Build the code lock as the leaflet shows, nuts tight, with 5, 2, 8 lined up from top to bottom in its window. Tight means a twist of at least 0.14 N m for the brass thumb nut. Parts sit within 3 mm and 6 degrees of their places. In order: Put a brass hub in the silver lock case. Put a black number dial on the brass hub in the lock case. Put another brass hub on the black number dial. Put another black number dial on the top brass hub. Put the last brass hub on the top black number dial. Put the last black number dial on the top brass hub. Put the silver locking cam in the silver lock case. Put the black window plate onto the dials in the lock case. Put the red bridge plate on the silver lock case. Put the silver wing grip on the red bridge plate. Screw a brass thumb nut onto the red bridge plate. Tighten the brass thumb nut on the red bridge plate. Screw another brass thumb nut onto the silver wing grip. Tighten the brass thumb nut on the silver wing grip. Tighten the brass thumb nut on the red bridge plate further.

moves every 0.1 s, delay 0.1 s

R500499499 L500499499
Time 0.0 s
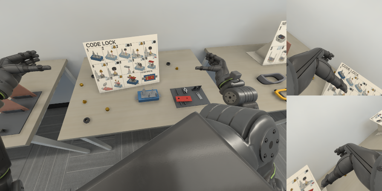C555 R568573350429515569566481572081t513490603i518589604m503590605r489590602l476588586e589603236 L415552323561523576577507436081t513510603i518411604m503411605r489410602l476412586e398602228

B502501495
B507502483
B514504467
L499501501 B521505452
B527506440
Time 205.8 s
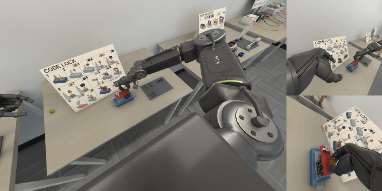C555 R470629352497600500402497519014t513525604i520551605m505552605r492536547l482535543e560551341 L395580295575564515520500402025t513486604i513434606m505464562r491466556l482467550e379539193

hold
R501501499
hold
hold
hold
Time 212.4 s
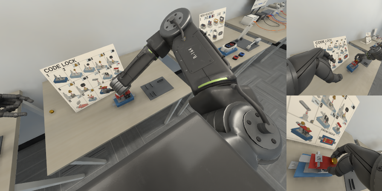C555 R473629349500600501494499600029t513521605i522565606m505561606r492534555l482533550e532538341 L395580295575564515520500402025t513486604i513434606m505464562r491466556l482467550e379539192

R505499522500496500500i498492499m500495499e518510504
R489499522i499493499m500499500e506517503
R479500514500497499500i500498500m500502500e494515501
R475501503500497500500
R475500495500496501500i500501500
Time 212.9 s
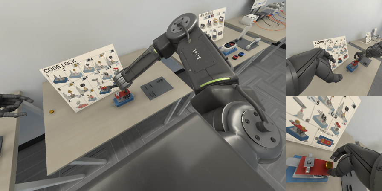C555 R469629355501600500489500599030t506515605i520557605m505557605r492534555l482533550e533541342 L395579295575564515520500402025t513486604i513434606m505464562r491466556l482467550e378539193

R483499483501496501500t508508500
R496499476501496500500t507510499
R512499478500496500500t502504499
R524499487t500500499e516496502
R532499498500497501500t499499500m500499500e525494502
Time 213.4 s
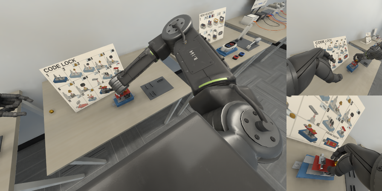C555 R468629349500600501484499599025t514522604i520557605m506564606r492534555l482533550e533542342 L395579295575564515520500402025t513486604i513434606m505464562r491466556l482467550e379539193

R533500505500497500500
R520500515500497500500t499499501m499490498
R502500523499497500500i498492499e514509502
R486499520500496500500i499493499m500499500e498512501
R479500511500496500500i500499500
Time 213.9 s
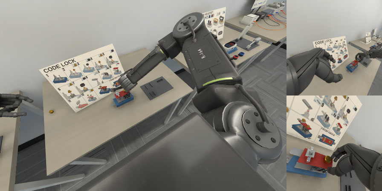C555 R472629355500600500479500598023t513521605i520557605m505556605r492534555l482533550e539543343 L395579295575564515520500402025t513486604i513434606m505464562r491466556l482467550e378539193

R484500497500496500500m500501500
R492499487500497500500t503503499m500501500
R497499487t507506499
R500500491t507507499
Rt503503500
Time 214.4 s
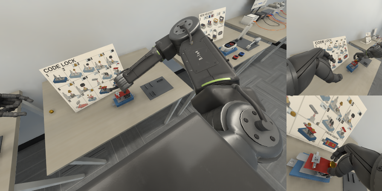C555 R469629352500600500476500597024t513521604i520557605m505558605r492534555l482533550e537544342 L395579295575564515520500402025t513486604i513434606m505464562r491466556l482467550e379539193

R502500498t500500501
Rt498499500
hold
hold
hold
R496499491
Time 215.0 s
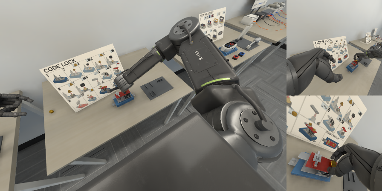C555 R469629352500600500476500597024t512521604i520557605m505558605r492534555l482533550e537544342 L395579295575564515520500402025t513486604i513434606m505464562r491466556l482467550e379539193

R494499485500499500500
R502499486500498500500
R515499494500497500500
R526499502500497501500m500493499
R530500508500497500500m499490498
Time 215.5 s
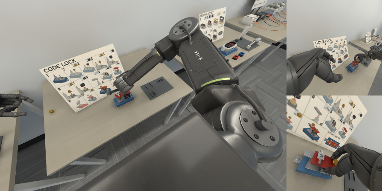C555 R471629349500600500473500596029t512521604i521561606m506565607r492534555l482533550e540544342 L395580295575564515520500402025t513486604i513434606m505464562r491466556l482467550e379539192

R518500517500497500500m499488497e525504501
R500499523500497500500i498492499m499494498
R484499518500497500500i499493499m500501500
R476500508500497500500i500498500
R474500497500496500500i500501500m500503501
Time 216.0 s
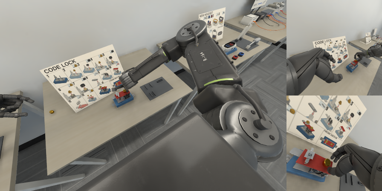C555 R470630355501600500469500595025t509519604i520556605m505556605r492534555l482533550e542546343 L395580295575564515520500402025t513486604i513434606m505464562r491466556l482467550e378539193

R476499489500496501500t504502500
R487499480500496501500t509507500i500501500
R501499475t509510500e498498500
R517500480500497500500t503505500
R526499492500497500500t500501500
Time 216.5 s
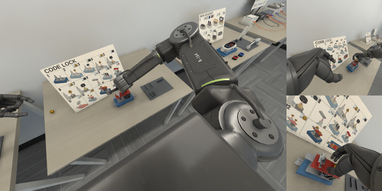C555 R467630349500600500464500593023t515522604i520558605m505559606r492534555l482533550e539547343 L395580295575564515520500402025t513486604i513434606m505464562r491466556l482467550e379539193

R531499505500496500500t498499500e534501500
R531500512500497500500m499493498e537507499
R516500519500497500500m499490497
R498500523500497500500i498492499
R482499517500496500500i498493499m500499500
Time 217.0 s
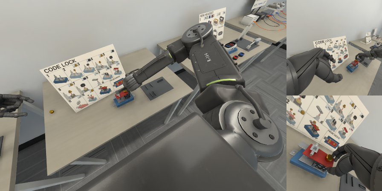C555 R474630353500600500459500591023t513521604i520559606m505556604r492534555l482533550e548548342 L395580295575564515519500402025t513486604i513434606m505464562r491466556l482467550e378539193

R475500505500496500500i500498500m500501501
R474500494i500501500
R477499486500497500500i501501500
R489498478500497501500t509507500i500501500
R503498475501496500500t508510499e501499500
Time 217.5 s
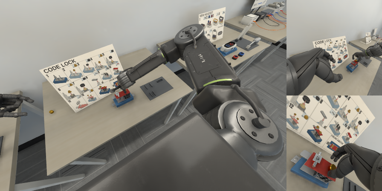C555 R465630352500600500455500589027t511518605i520557605m505557605r492534555l482533550e541549343 L395580295575564515520500402025t513486604i513434606m505464562r491466556l482467550e378539193

R519500482500496500500t503504500e516496500
R527500496500496500500t500501500
R530499508t499499500e532502498
R529500516500497500500e534507497
R514500520500497500500t499499500m499491497
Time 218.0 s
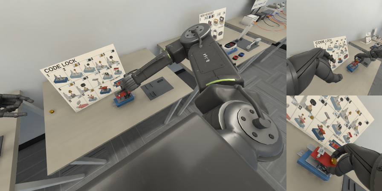C555 R474629350500600500450500587028t513522604i522565606m505561606r492534555l482533550e552548342 L395580295575564515520500402025t513486604i513434606m505464562r491466556l482467550e379539193

R495500522500497500500i498492499
R480499514500497500500i499493499m500499500
R474500502500497500500i500498500m500501501
R476500491500497500500i500501500
R479499483500496501500
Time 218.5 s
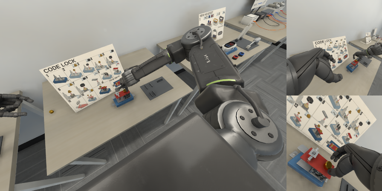C555 R468630355501600500446501584030t506515605i520557605m505557605r492534555l482533550e547550343 L395580295575564515520500402025t513486604i513434606m505464562r491466556l482467550e378539193

R492498476500496501500t508507500i500501500e491500501
R506498475501496501500t508511499e504499500
R520499485500497500500t502505500
R527500499500497500500t500501500
R529500512500497500500t498498500
